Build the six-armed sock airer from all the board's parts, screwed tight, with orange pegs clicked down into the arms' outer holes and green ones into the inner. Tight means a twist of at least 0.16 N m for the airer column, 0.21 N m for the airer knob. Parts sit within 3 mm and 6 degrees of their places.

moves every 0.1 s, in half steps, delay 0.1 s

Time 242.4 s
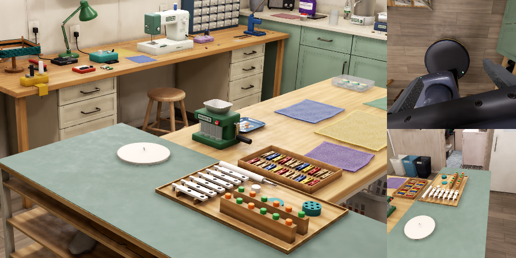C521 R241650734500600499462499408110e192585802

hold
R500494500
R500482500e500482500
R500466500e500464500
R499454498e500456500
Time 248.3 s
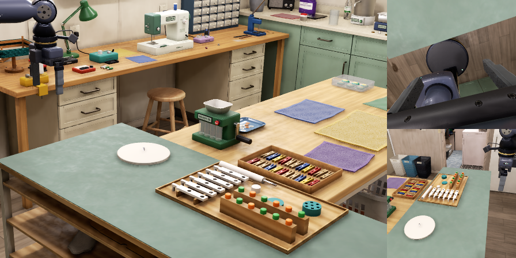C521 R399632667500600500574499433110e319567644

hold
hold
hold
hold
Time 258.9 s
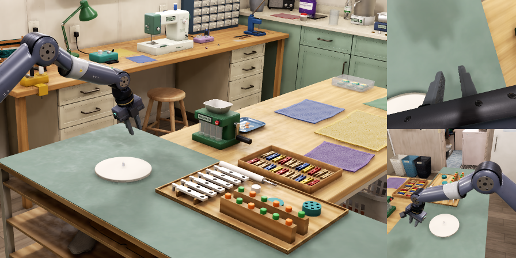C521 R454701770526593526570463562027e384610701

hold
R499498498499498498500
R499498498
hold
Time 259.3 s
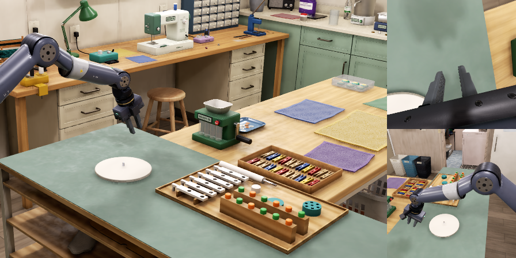C521 R454701772526592528562462568027e384611701

B500499500
B500494500
B500485500
B501475501
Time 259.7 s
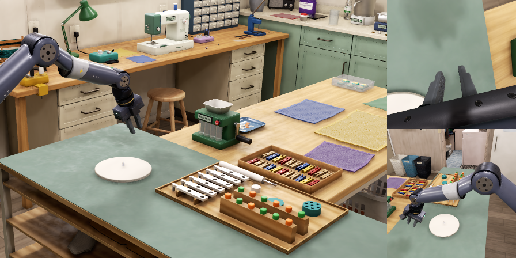C521 R455701771526592528562462568027e386611700

B501467501
B501460501
B501453501
B501447501
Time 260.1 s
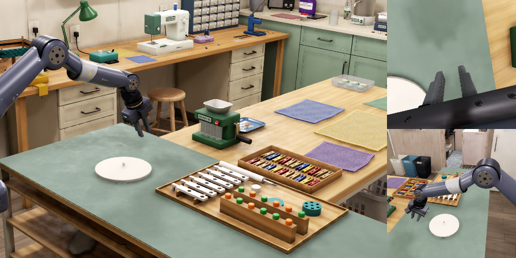C521 R464701763526592528562462568027e395611692

B501442501
B502437501
B502433501
B502431501
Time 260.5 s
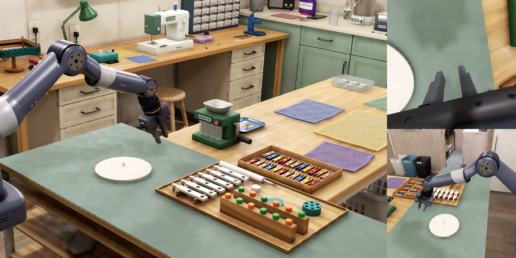C521 R483701747526592528562462569027e414611676

B502429502
B502430502
B502431501
B502434501
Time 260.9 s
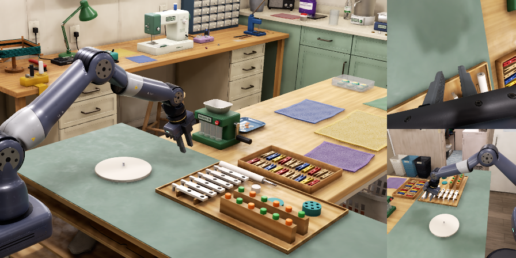C521 R506701728526592528562462569027e437611657

B501436502
B501441502
B501446501
B502453500
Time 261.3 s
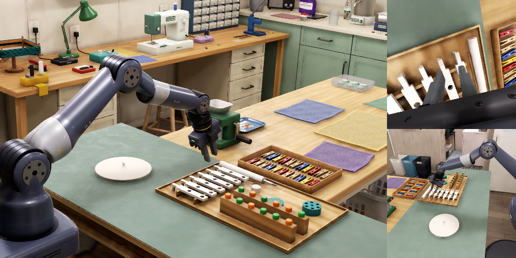C521 R526701711526592528561462569027e458611639

B501459501
B501467501
B500475501
B500484500
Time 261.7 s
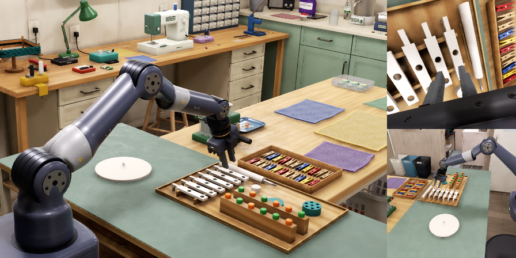C521 R541701699526592528561462569027e474611626

B500492500
B503491500
B506480500
B510466500
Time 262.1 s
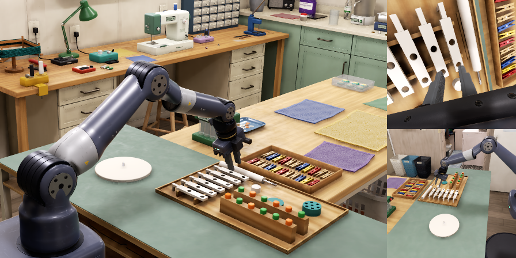C521 R545700697526592528561462569027e478611624

B512458500
B512460500
B508471500
B503488500
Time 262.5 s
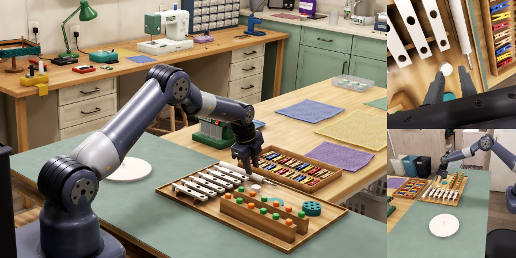C521 R562701688526592528561462569027e494611617

hold
hold
hold
hold
